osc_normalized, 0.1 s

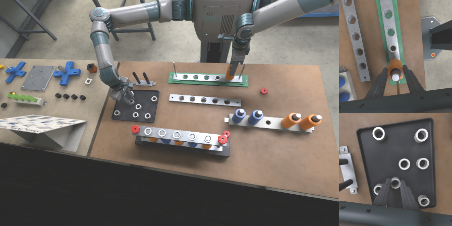R 590 -478 24, 0 0 -100, 97 -24 0, 31. L 394 87 111, -1 0 -100, -100 -1 1, 47. Base. Camera 964 -33 844, -36 -21 -91, -17 97 -16

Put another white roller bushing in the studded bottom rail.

[0.000, 0.000, 0.000, 0.000, 0.000, 0.000, 1.00, 0.000, 0.000, 0.000, 0.000, 0.000, 0.000, 0.42, 0.000, 0.000, 0.000]
